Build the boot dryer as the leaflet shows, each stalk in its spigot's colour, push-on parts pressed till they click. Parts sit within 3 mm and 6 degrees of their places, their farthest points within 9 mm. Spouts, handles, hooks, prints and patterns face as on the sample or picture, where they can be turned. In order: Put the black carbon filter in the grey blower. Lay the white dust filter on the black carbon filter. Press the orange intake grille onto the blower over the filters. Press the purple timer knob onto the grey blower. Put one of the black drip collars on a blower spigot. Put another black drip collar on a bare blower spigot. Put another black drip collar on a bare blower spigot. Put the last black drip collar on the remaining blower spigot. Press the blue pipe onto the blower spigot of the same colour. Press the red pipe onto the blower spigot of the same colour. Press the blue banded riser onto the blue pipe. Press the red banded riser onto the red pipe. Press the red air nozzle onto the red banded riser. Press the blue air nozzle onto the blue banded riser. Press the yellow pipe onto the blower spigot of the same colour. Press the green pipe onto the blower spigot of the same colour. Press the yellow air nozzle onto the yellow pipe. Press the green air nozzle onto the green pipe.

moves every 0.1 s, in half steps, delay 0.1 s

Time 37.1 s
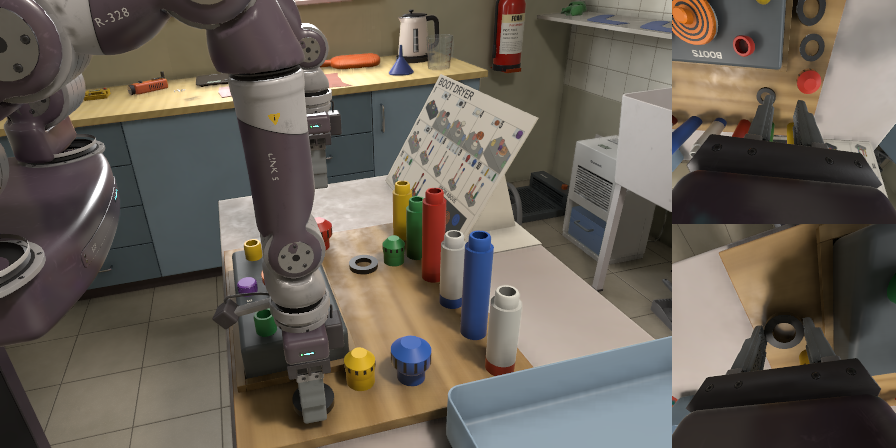C527 R484623371501600500483500599052e473499368 L486589463500600500487500599030e437482455

R475410528
R464412546
R457424559499498503500
R450444570
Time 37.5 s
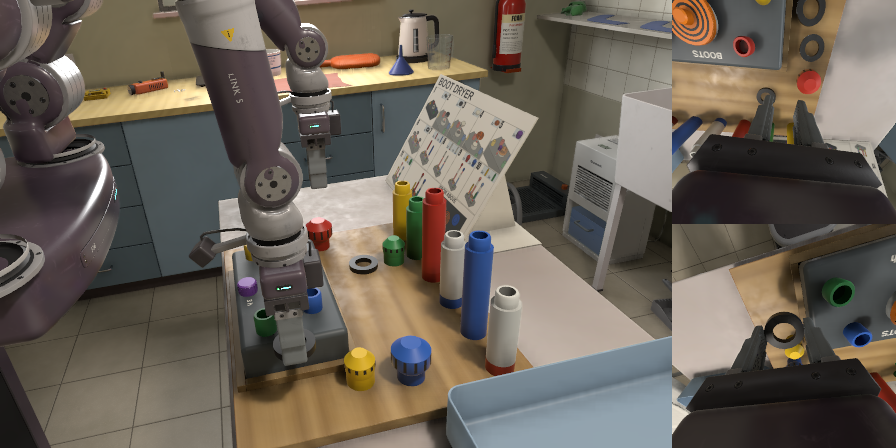C527 R479605378502600500483500598052e460483372 L485589463499600500487500599030e437482455

R445468574
R456492560
R471508537
R484510516
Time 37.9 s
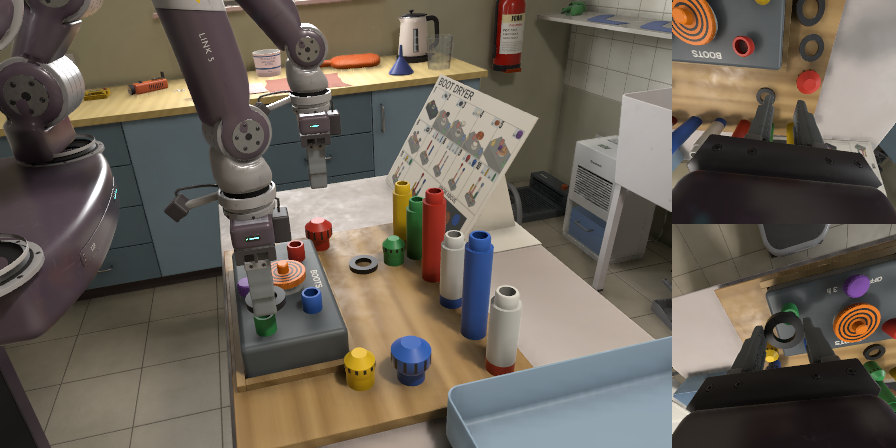C527 R469599392501600499482501598052e450476380 L485589463500600500487500599030e437482455

hold
R497500499
hold
R497502499
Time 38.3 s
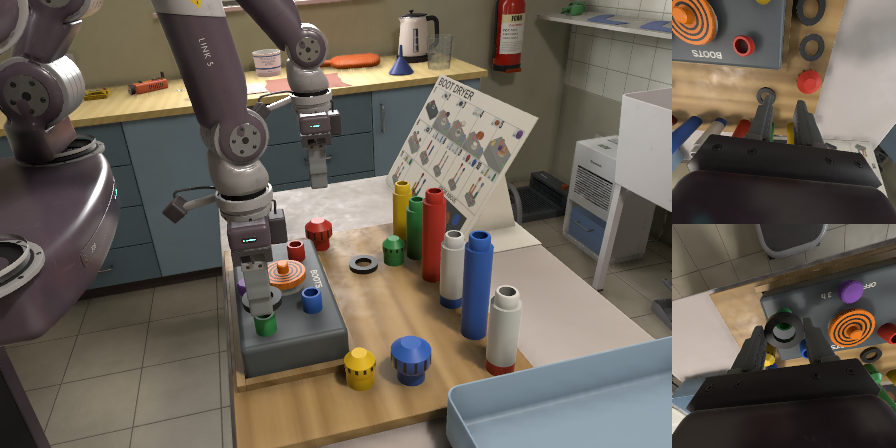C527 R468600393500600500482500598052e449477382 L485589463500600500487500599030e437482455

R497514499
R497524499
R498526501
R497526499
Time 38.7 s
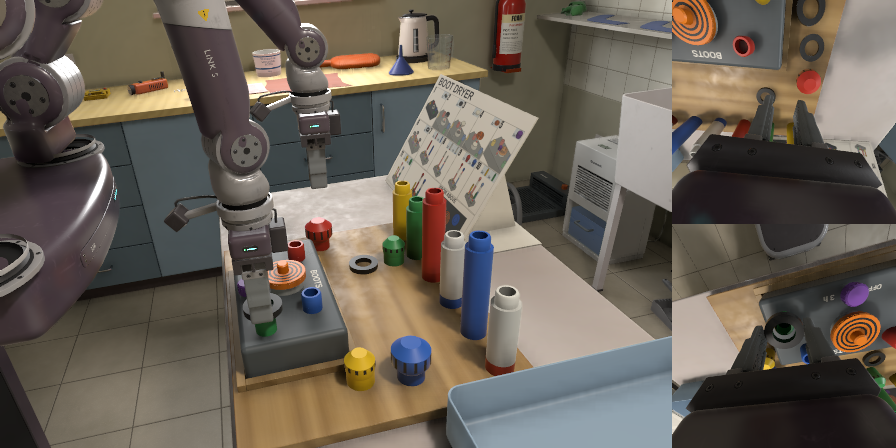C527 R468604393500600500482500598052e452480384 L485589463500600500487500599030e437482455

R497524499
R497522499
R497522499
R497520499
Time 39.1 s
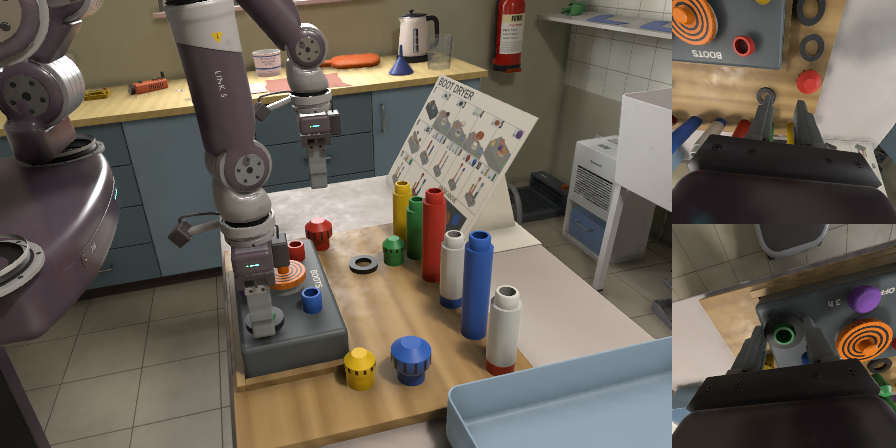C527 R468610393500600500482500598052e455484386 L485589463500600500487500599030e437482455

R499510498
R497502499
hold
hold
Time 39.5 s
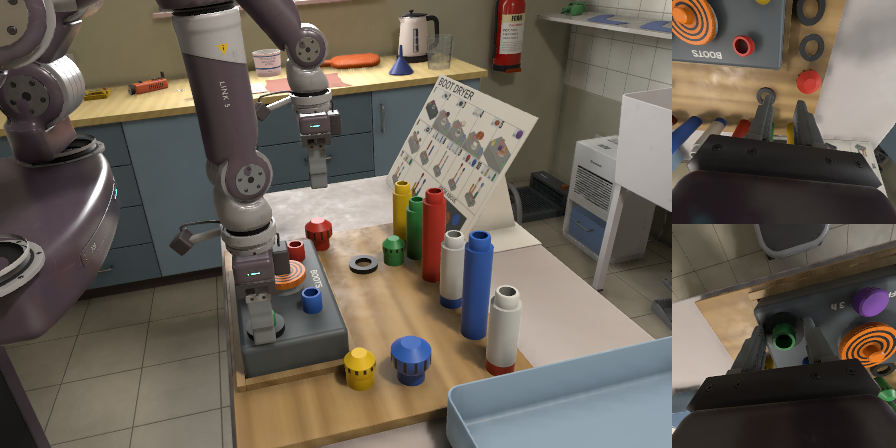C527 R468612393500600500482500598052e457487387 L485589463500600500487500599030e437482455

R499500498500500500514 L487492514500494500500
R500496500 L476486532500488500500
R501480502500498500500 L465480547500482500500
R506462506 L456474561500478500500
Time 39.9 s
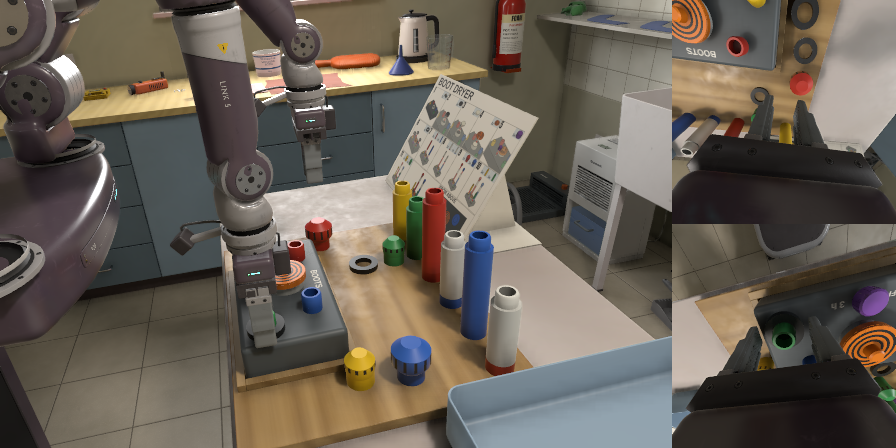C527 R468612393500600500482500598066e457487387 L482587467500600500481500598030e435480457

R523456521500492500500 L452472566501476502500
R546458541500486500500 L450472567501476502500
R561470555500482500500 L453474568501476502500
R566480564502480499500 L457476563501478502500
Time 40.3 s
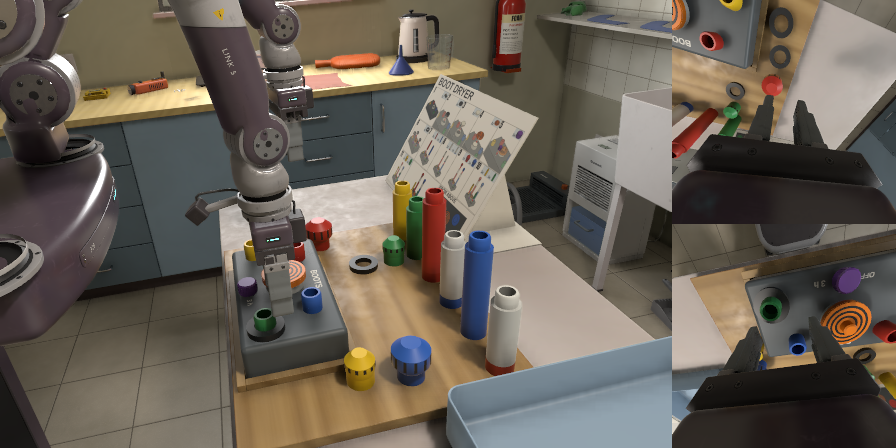C527 R475603400500600500474500597066e453481386 L472582482500600499464501593030e427475464

R561492571501480497500 L466478549500484500500
R553504578501478497500 L475484533500488500500
R547516579503478496500 L486492515
R541526580503476496500 L493496504
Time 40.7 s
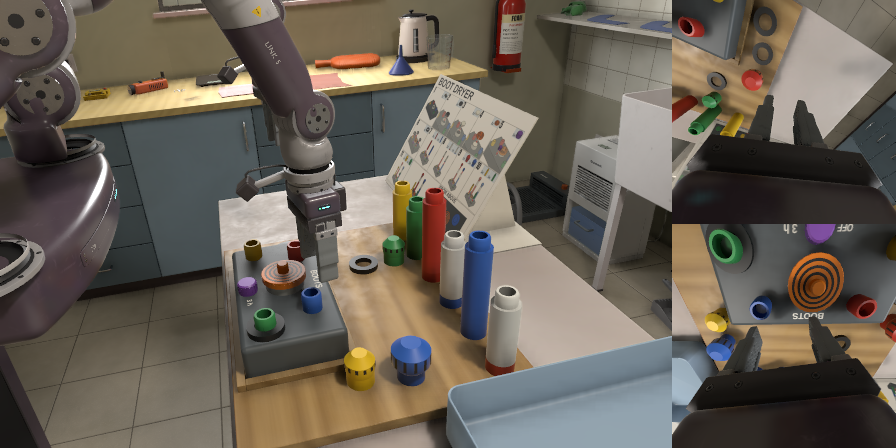C527 R487602414501600500461500592066e455486392 L466578491500600499454501589030e421472468

R537532582503476496500
R534534584503478498500
R531536584505478497500
R528540583504478495500
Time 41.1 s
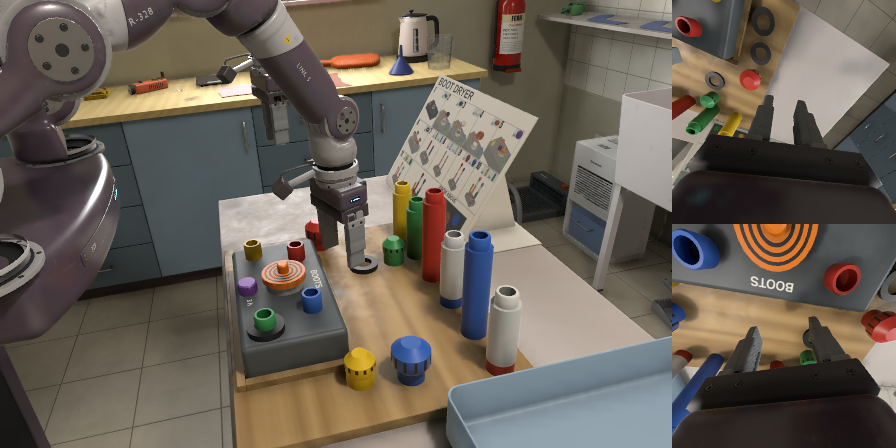C527 R497609435501600502443500582066e459500402 L465578492500600499453501588030e421472468

R526542579504478495500
R523540574506478494500
R517538555504484495500
R509534532504492495500
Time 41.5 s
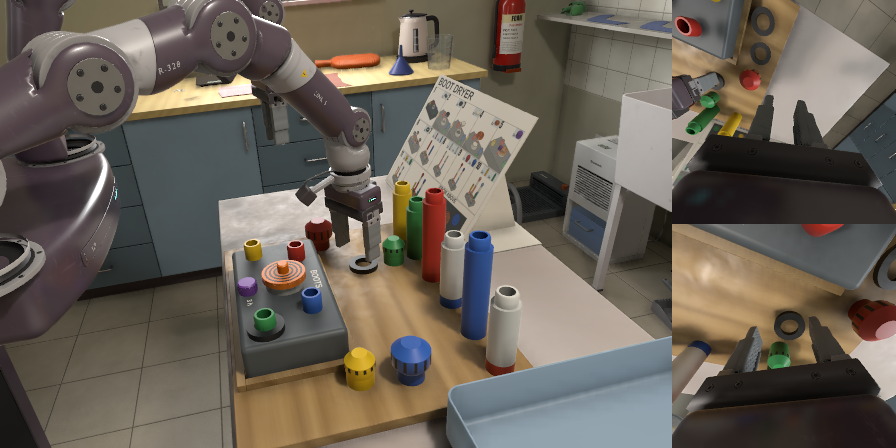C527 R502618452504600504431500572066e461517410 L465578492500600499453501588030e421472468

R504520511
R501506502502498499500
hold
hold
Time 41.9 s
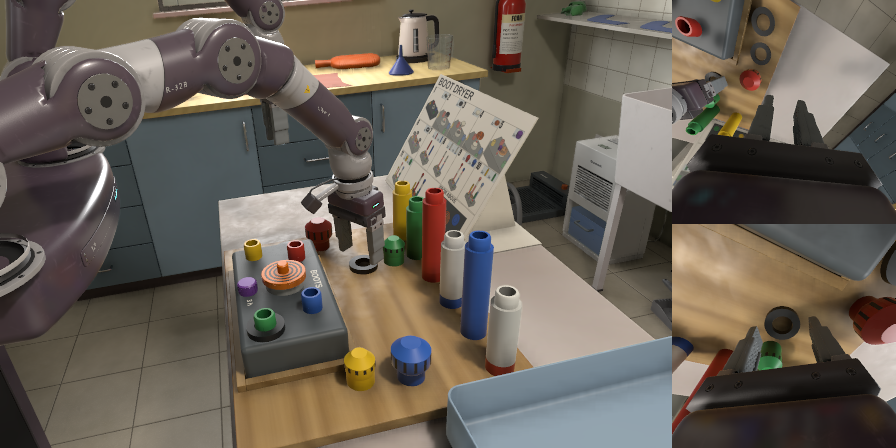C527 R503622455505600505429500570066e461524412 L465578492500600499453501588030e421472468

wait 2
R498498497 L500498496
hold
L500498496
R498498497
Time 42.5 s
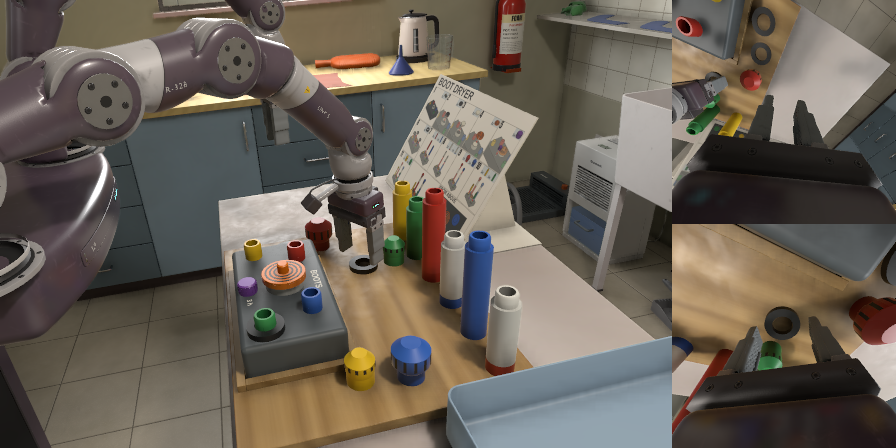C527 R503622455505600505429500570066e461524412 L466578492499600499453501588030e421472468

hold
hold
R500510496
R502522495502502499500
R503524496
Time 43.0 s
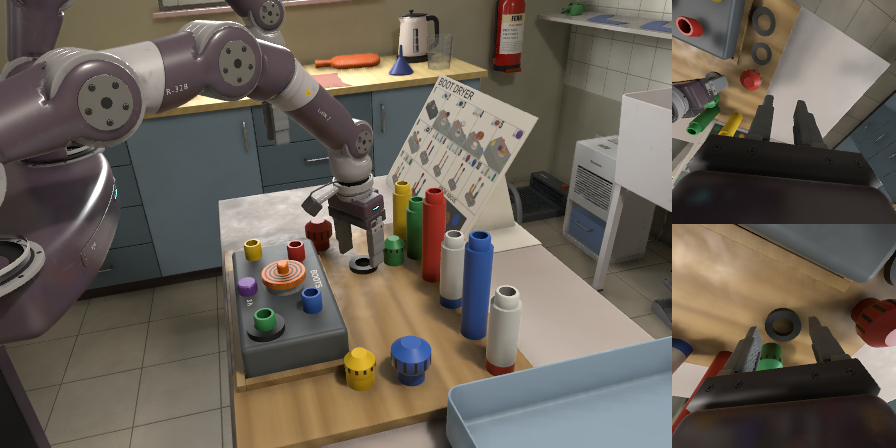C527 R504624455505600505429500570066e461525412 L466578492500600499453501588030e421472468

R502516499
R499508498
hold
hold
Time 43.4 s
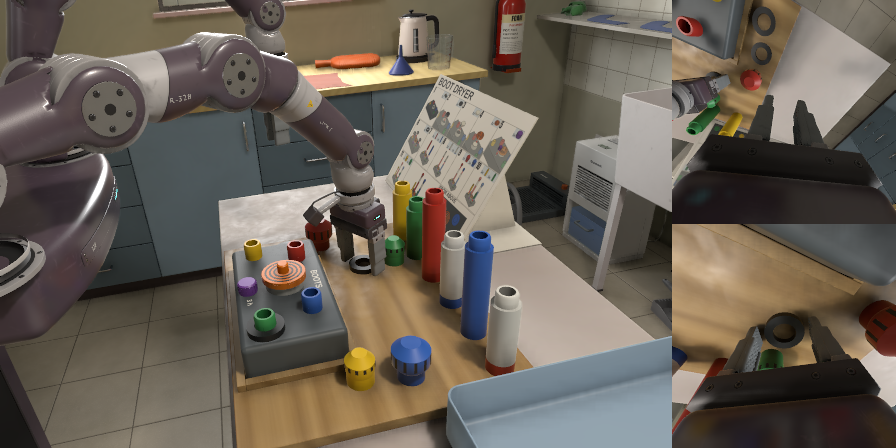C527 R504627455505600506429499571066e462528412 L466578492499600499453501588030e421472468

R498498497500500500480
hold
hold
hold
R499494498
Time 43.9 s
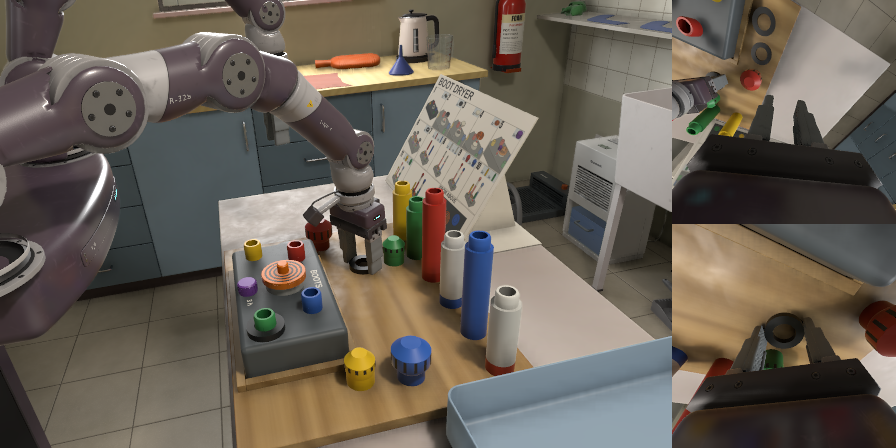C527 R504627455505600506429499571053e462528412 L466578492499600499453501588030e421472468

R498478497
R494456497
R478440489500498500500
R461430480498494501500
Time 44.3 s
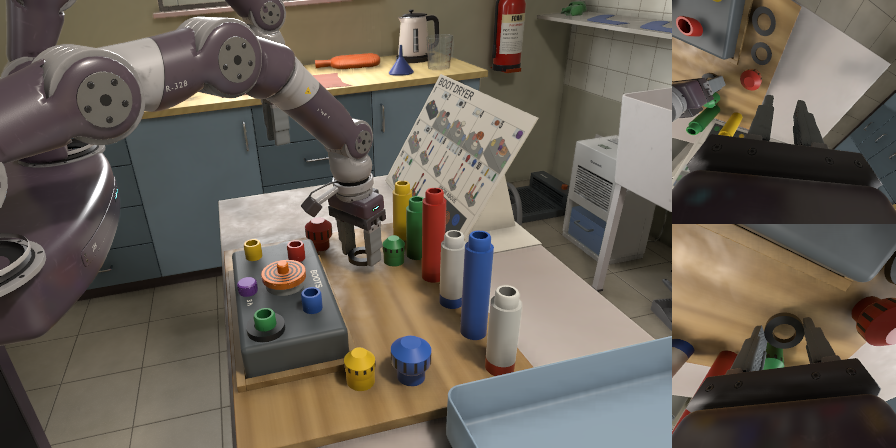C527 R503621454505600506429499571053e461524412 L466578492499600499453501588030e421472468

R449428471498494501500
R441432469498494501500
R435438466498492501500
R432444465498492501500
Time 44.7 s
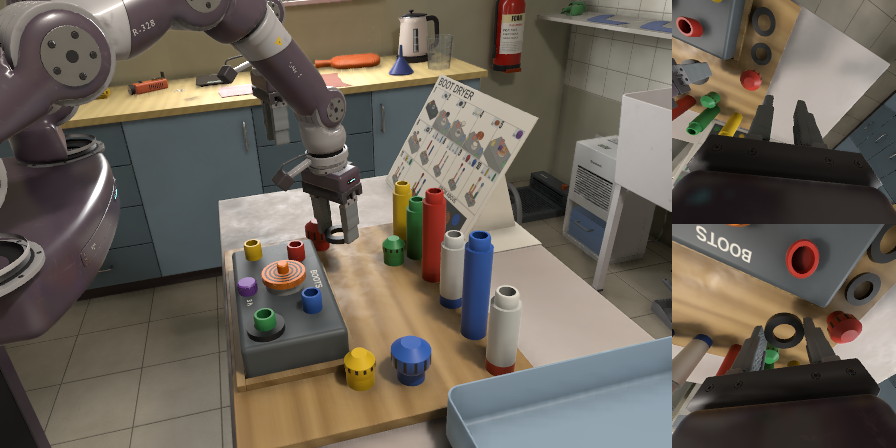C527 R492606449506600506426500567053e455504409 L466578491499600499453501588030e421472468

R430458466498494501500
R431476468499494503500
R447496475
R468510484498498501500
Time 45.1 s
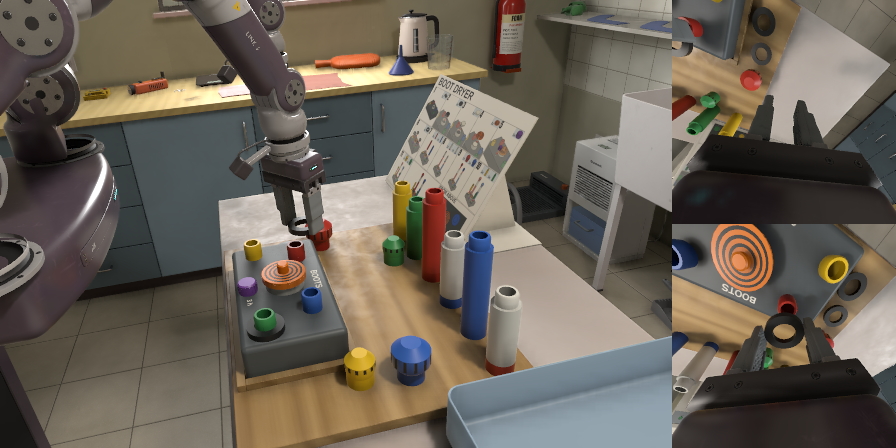C527 R478599442505600507423500563053e447489405 L466578491499600499453501588030e421472468

R483510491498498501500
hold
hold
hold
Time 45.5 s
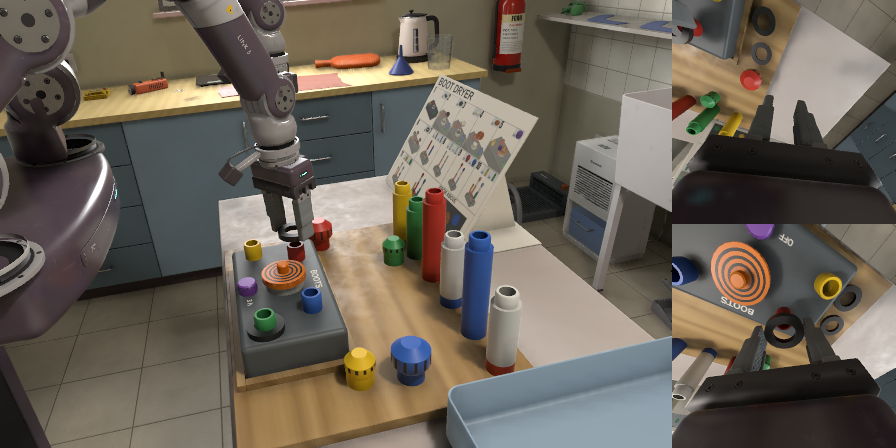C527 R475601441505600506422500563053e445488405 L466578492499600499453501588030e421472468

R498512497
R498526497
R499528498
R499524498
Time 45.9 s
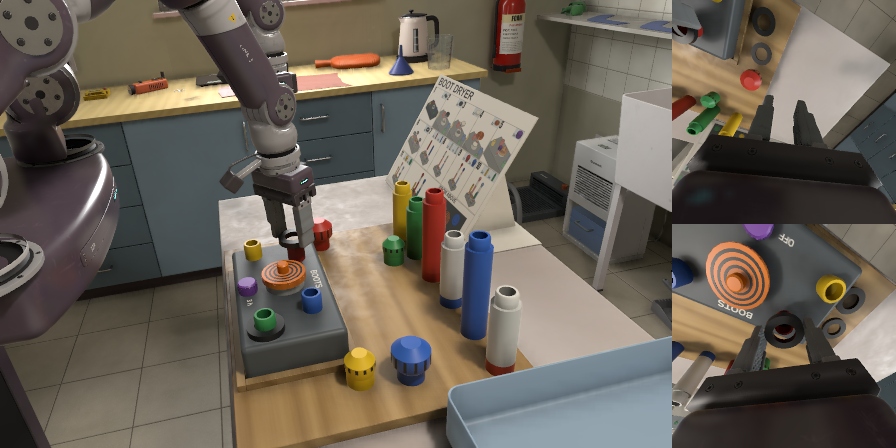C527 R475604441505600505422500563053e446491406 L466578491500600499453501588030e421472468

R498522497
R498522497
R499522498
R499520498
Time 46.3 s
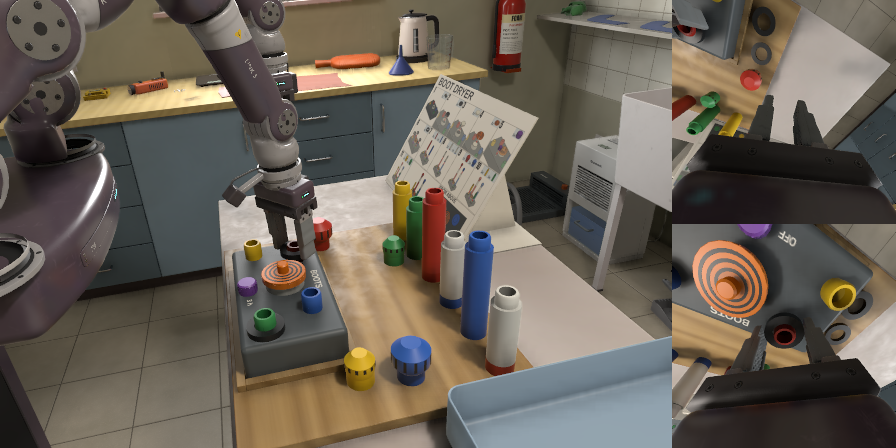C527 R475610441505600505422500563053e448494408 L466578491500600499453501588030e421472468

R499510498
hold
R498498497
hold
R498498497500500500514 L495496498500498500500
R499498498 L482496508501492502500
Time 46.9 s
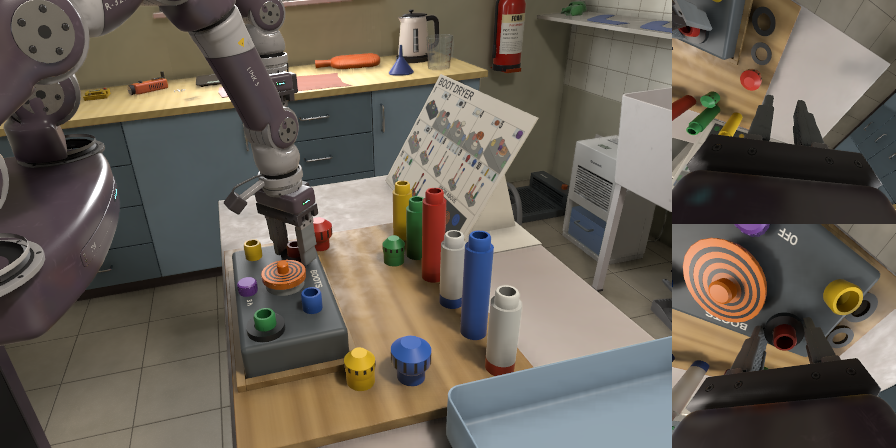C527 R475612441505600506422500563053e448496409 L466578491499600499453501588030e421472468

R499494498 L464494522501486502500
R498478501 L444490536502480499500
R496460509 L431488544502474499500
R493452532 L425488549500472500500
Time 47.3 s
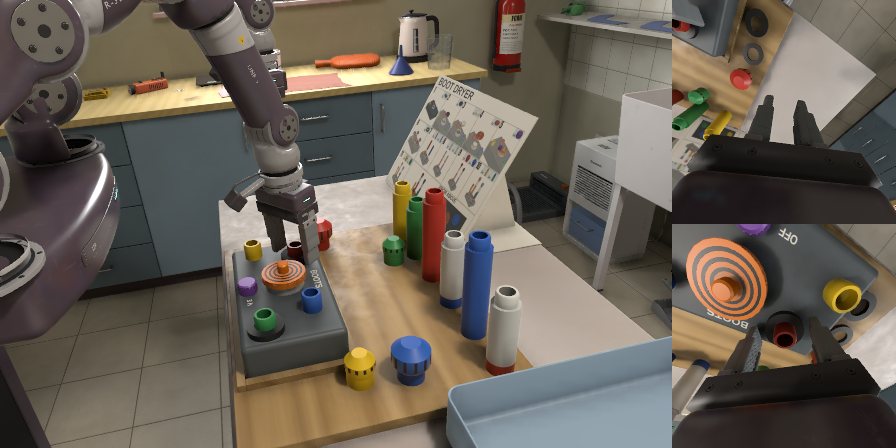C527 R475611441505600505422500563067e448495408 L460577495499600499447500585030e417470469

R489456557499500503500 L424488552501472502500
R483478576496498505500 L426490551501472502500
R478500583496498505500 L430492546501472502500
R474522581497498504500 L443494537501478502500
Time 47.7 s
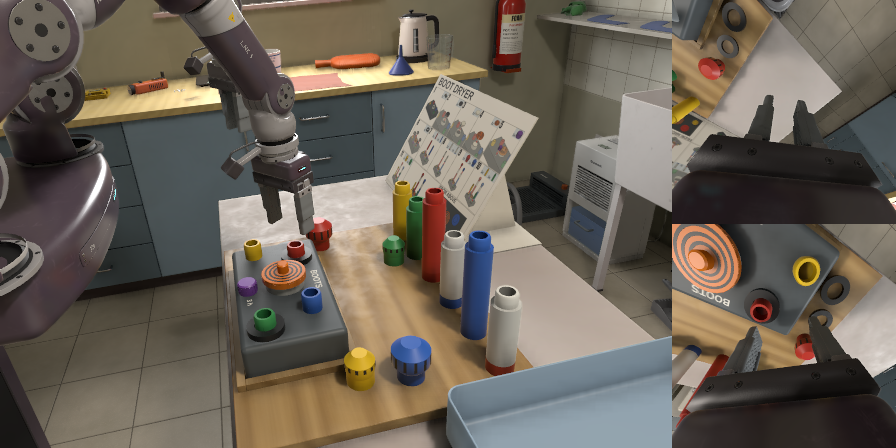C527 R473602450504600505422500563067e444495411 L444575506500600499430501571030e408468473

R473542575498498501500 L459494525504486503500
R477562557498500501500 L478494510504492503500
R482572538499500503500
R490564519 L498498497500500500500
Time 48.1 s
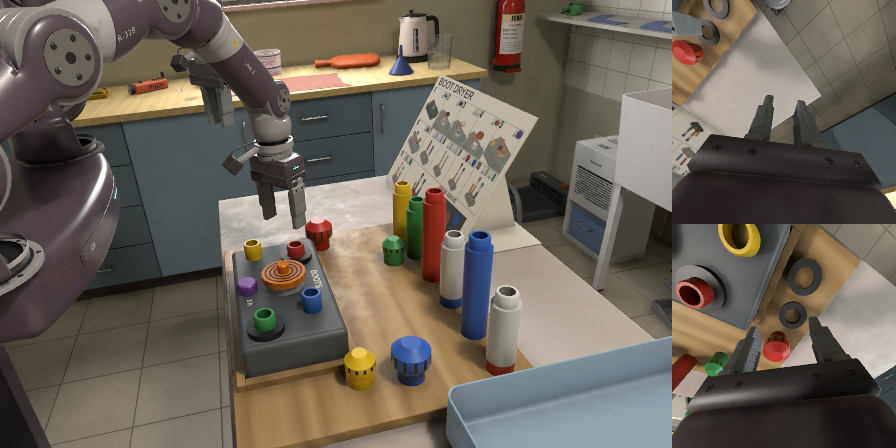C527 R467611469501600501421500562067e441509422 L433574514499600500420500560030e404467474

R498548508
R500526500502500499500
hold
hold
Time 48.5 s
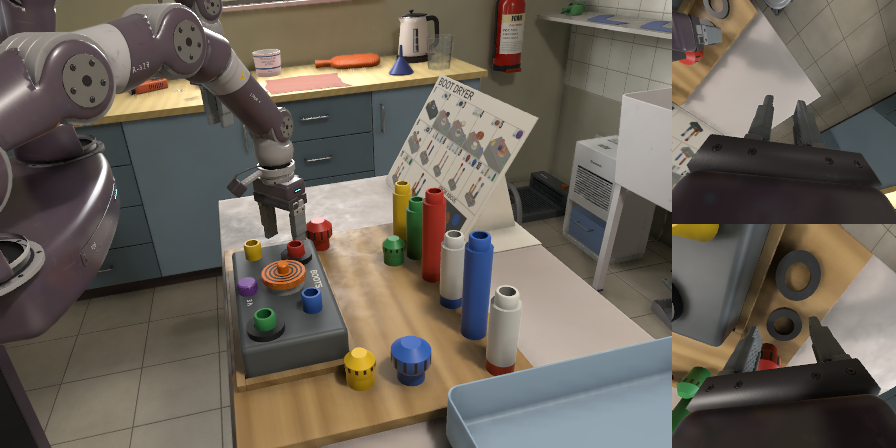C527 R467622472500600500421500561067e442520425 L433574514499600500420500560030e404467474

R499498498
R499500498
R500510500
R500522500
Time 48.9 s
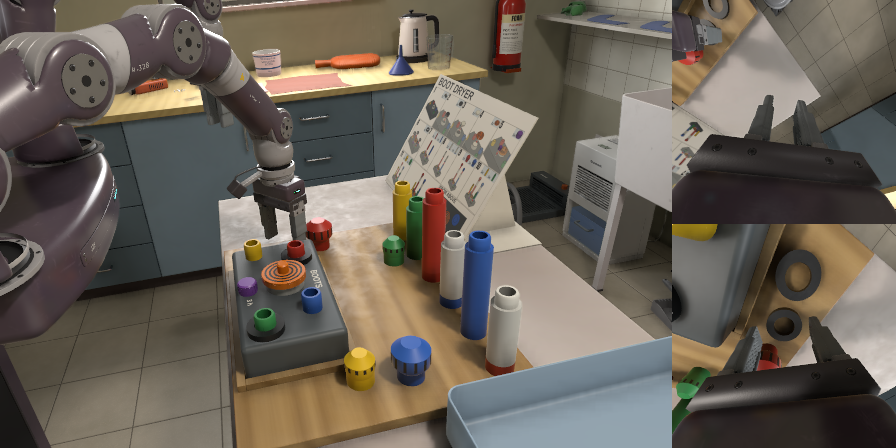C527 R467622472500600501421500561067e442520425 L433574514499600500420500560030e404467474

R500522500
R499516498
R498508497
hold
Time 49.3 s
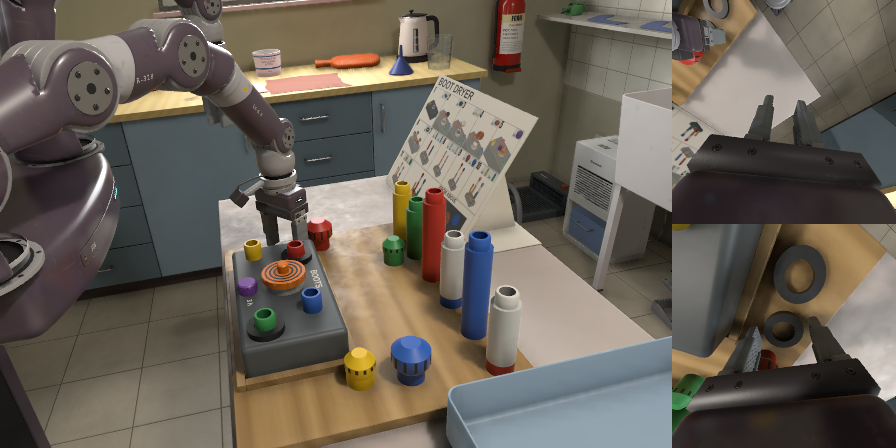C527 R467627473500600500421500561067e442524426 L433574514499600500420500560030e404467474

R499500498
hold
R499498498
R499496498502498499480
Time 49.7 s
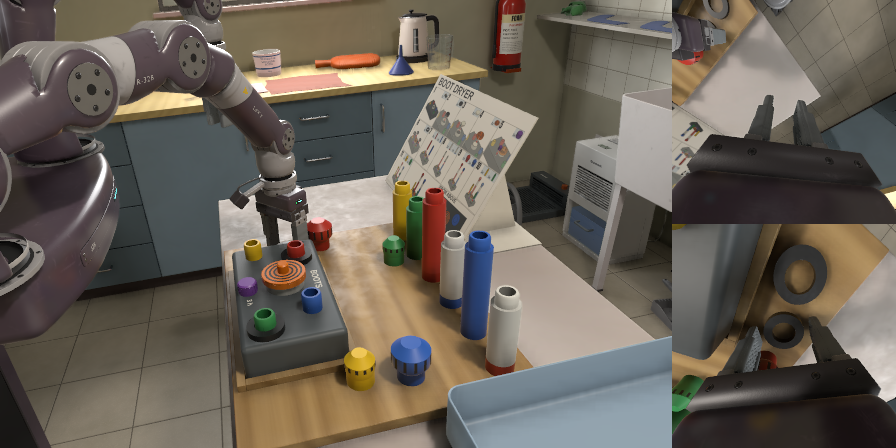C527 R467627473500600500421500561067e442525426 L433574514499600500420500560030e404467474

hold
R498498497500500500500
hold
R499496498
R498478497
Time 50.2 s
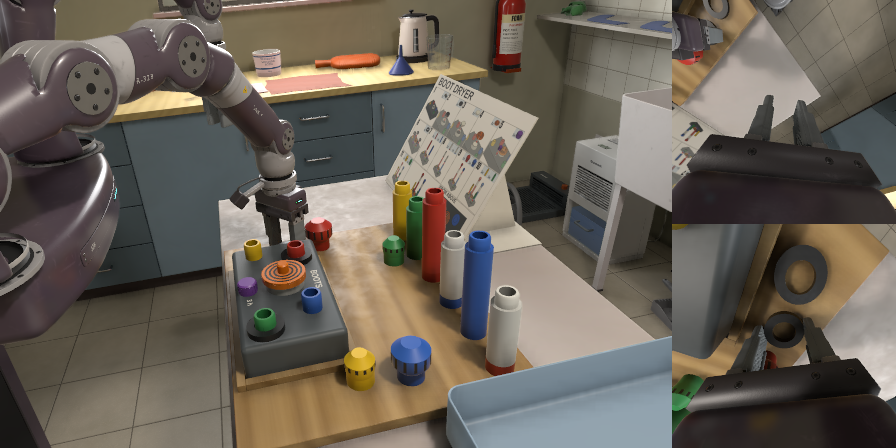C527 R467627473500600501421500561053e442524426 L433574514499600500420500560030e404467474

R497456495
R490434487
R484422475
R479422459498502501500
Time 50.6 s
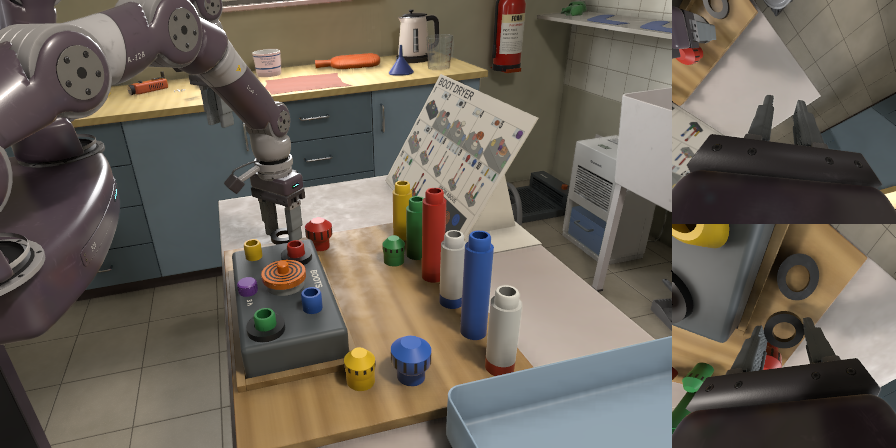C527 R466616471501600502421500561053e441516424 L433574514499600500420500560030e404467474

R476430445
R473442432498502501500
R471452424498502501500
R473464423498502501500
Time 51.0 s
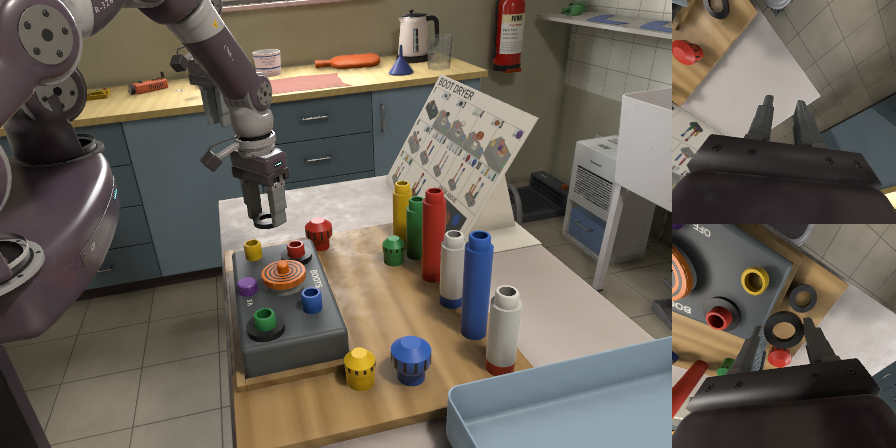C527 R460602459501600502422500562053e438497417 L433574514499600500420500560030e404467474

R477478426498502501500
R482496444 L499498498
R489508465
R495508482
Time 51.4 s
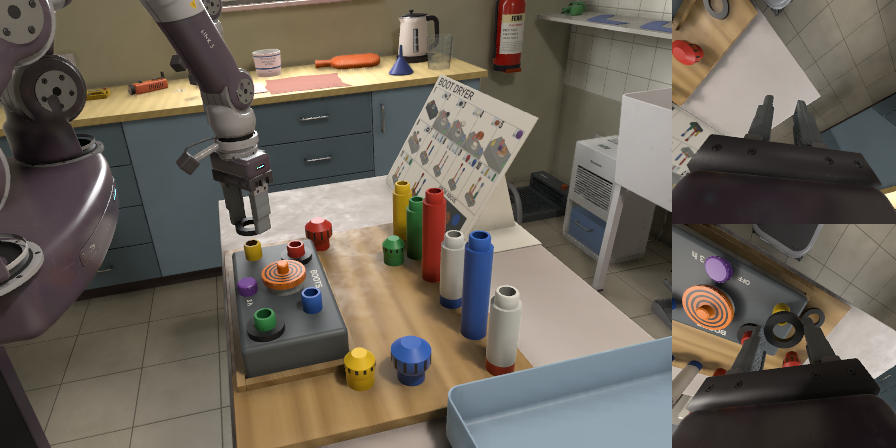C527 R456599445500600501422500563053e435487409 L433574514499600500420500560030e404467475

R497502495500502500500
hold
hold
R498512497
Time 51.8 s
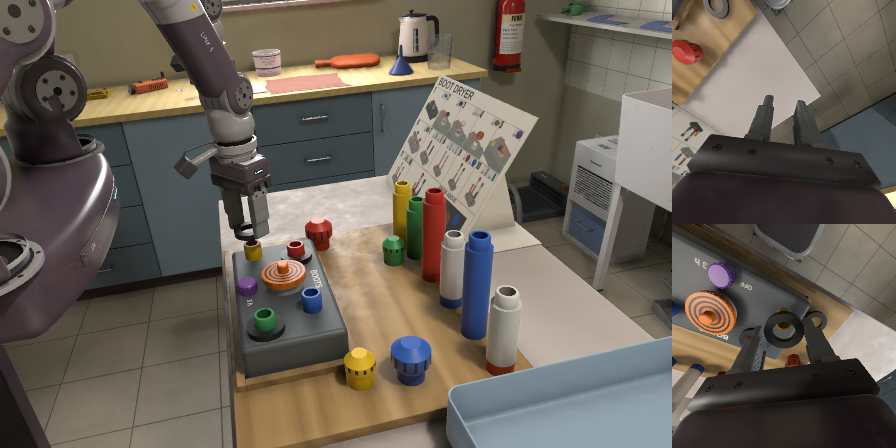C527 R456600444500600501423500564053e436487409 L433574514499600500420500560030e404467475

R498526497
R499528498
R499524498
R498524497
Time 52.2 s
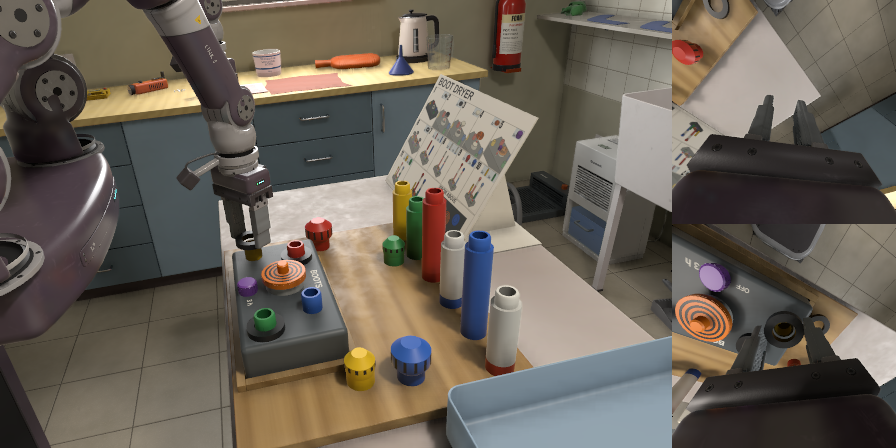C527 R456605444500600501423500564053e437490411 L433574514499600500420500560030e404467474

R498524497
R499522498
R499520498
hold
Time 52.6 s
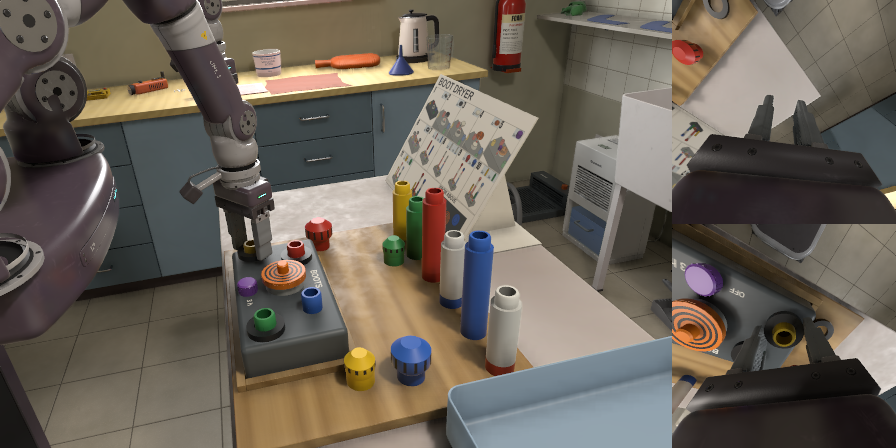C527 R456611444500600501423500564053e438494413 L433574514499600500420500560030e404467474

R498502497
hold
hold
R499498498500500500514
hold
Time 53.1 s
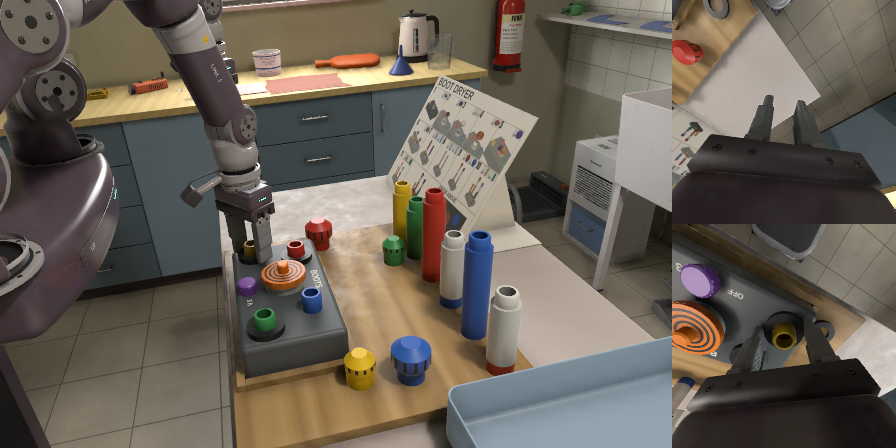C527 R456612444500600501423500564053e438495413 L433574514499600500420500560030e404467474

hold
hold
R499488498
R499470498500498500500
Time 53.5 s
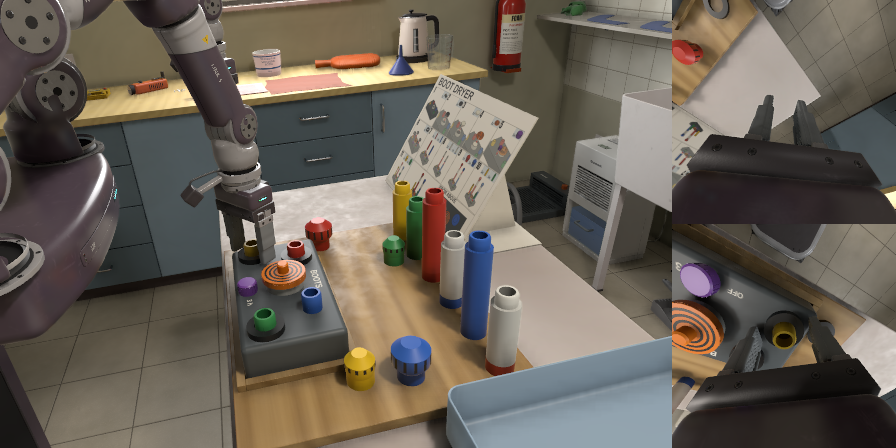C527 R456612444500600501423500564067e438495413 L433574514499600500420500560030e404467474

R500460509500492500500
R503460526500484500500
R504470539500476500500
R500486546500470500500
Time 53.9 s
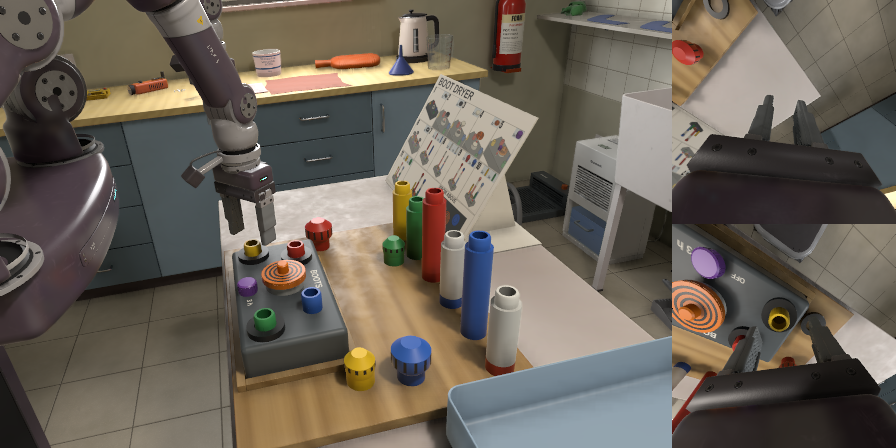C527 R456605447500600501419500559067e437491412 L433574514499600500420500560030e404467474

R494502547500468500500
R487516546501466502500
R483526544503466501500
R482532538502468499500
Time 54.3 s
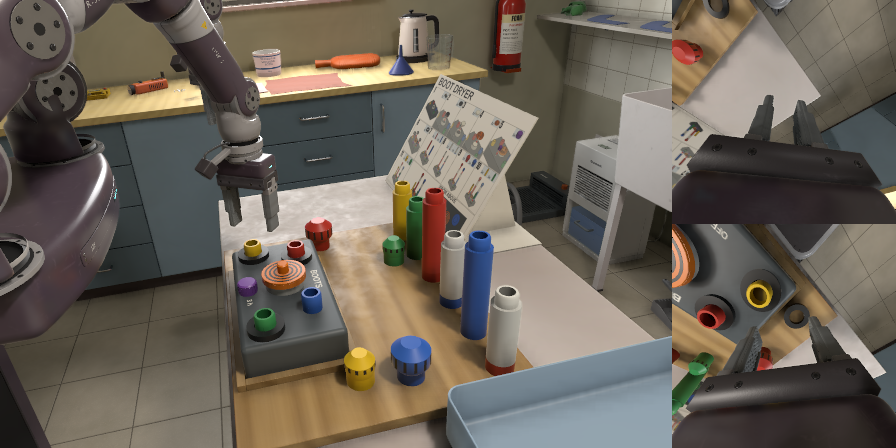C527 R455606459499600500406499534067e435496417 L433574514499600500420499560030e404467474

R483540528502468499500
R487552514502470499500
R493554504500474500500
R496548497500484500500
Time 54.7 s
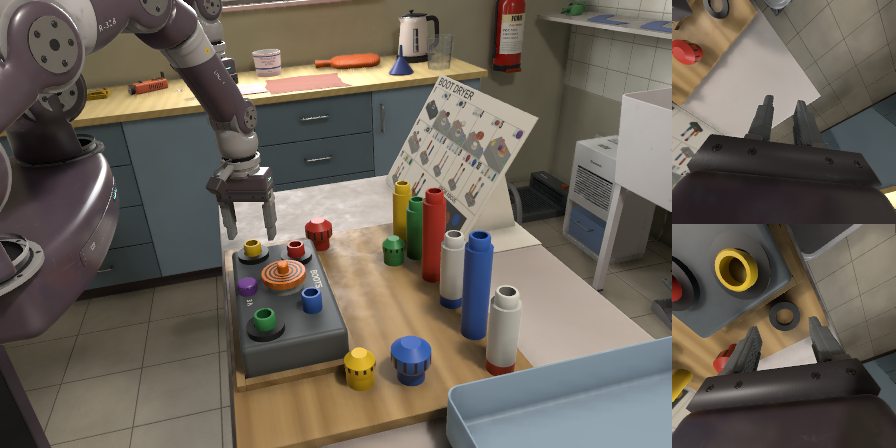C527 R452614465500600500401500513067e434505422 L433574514499600500420500560030e404467474

R497532495502492499500
R498514497
hold
hold
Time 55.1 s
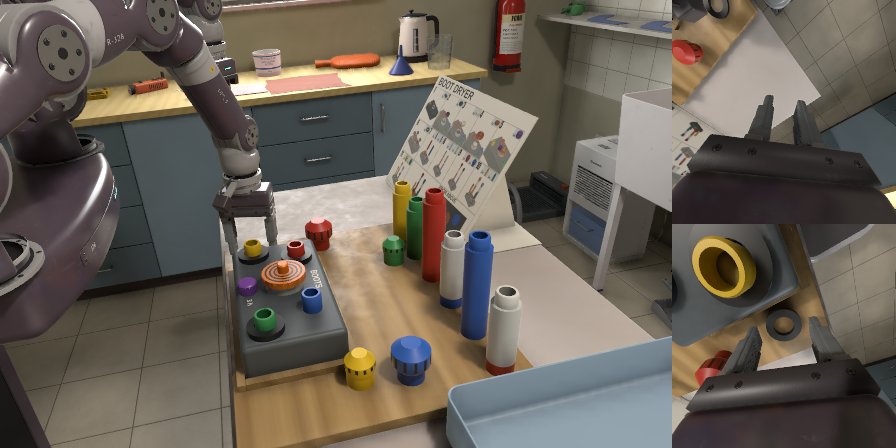C527 R452622464500600500400500505067e435511424 L433574514499600500420500560030e404467474

hold
R499508498
R499520498
R499522498
R499516498
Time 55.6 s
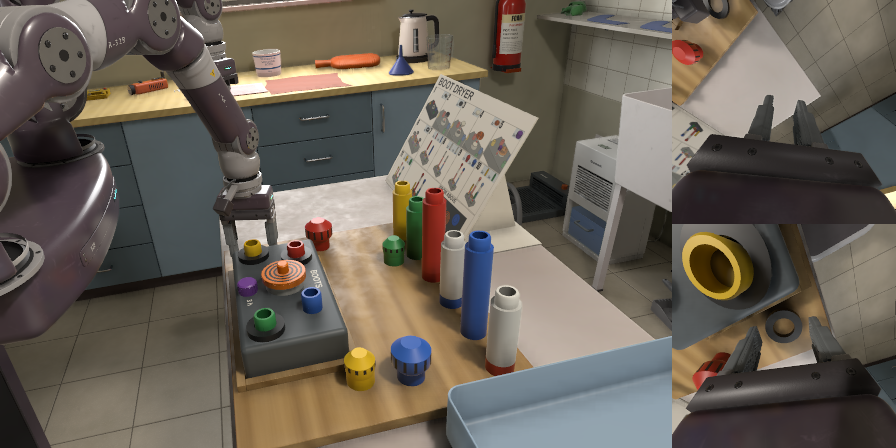C527 R452623465500600501400500505067e435512425 L433574514499600500420500560030e404467474

R499508498
hold
hold
hold
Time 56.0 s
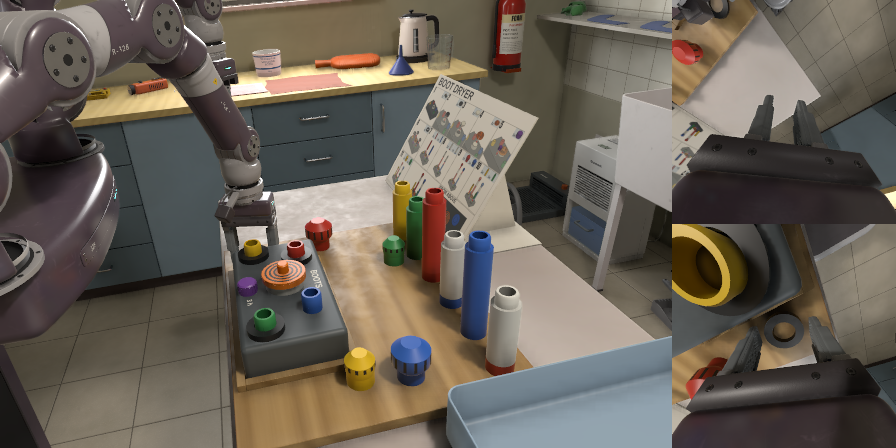C527 R452627465500600501400500505067e435515425 L433574514499600500420500560030e404467474

R499498498500500500480
hold
hold
R498498497
R498486497
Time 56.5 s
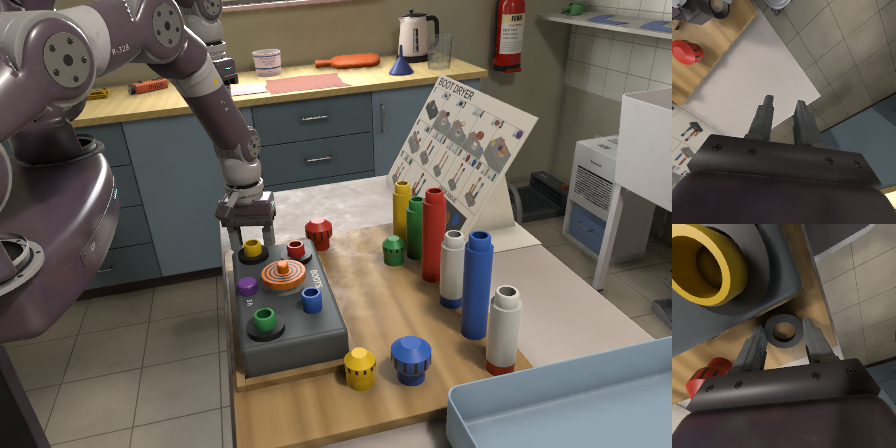C527 R452627465500600500400500505052e435515426 L433574514499600500420500560030e404467474

R499462498
R506438494500502500500
R514418488
R526412476500504500500
